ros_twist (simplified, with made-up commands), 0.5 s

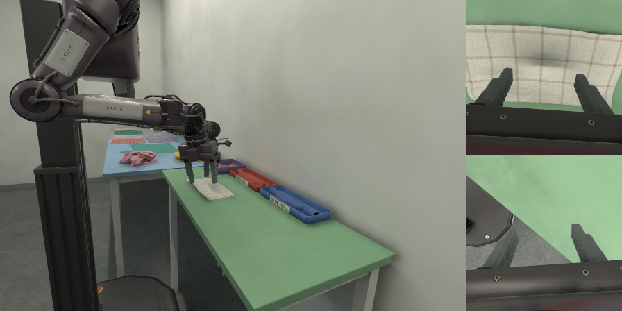R 302 -222 126, 17 0 -98, 76 -64 13, 71. L 412 20 52, 0 0 -100, 6 -100 0, 82. Base. Camera 79 -933 365, 41 89 -21, 91 -41 3

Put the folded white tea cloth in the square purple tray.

right_twist: {linear: {x: 0.000, y: 0.000, z: 0.000}, angular: {x: 0.00, y: 0.00, z: 0.00}}
right_gripper: {position: 0.071}
left_twist: {linear: {x: 0.000, y: 0.008, z: -0.064}, angular: {x: 0.00, y: 0.00, z: 0.03}}
left_gripper: {position: 0.082}
cmd_vel: {linear: {x: 0.000, y: 0.000}, angular: {z: 0.000}}
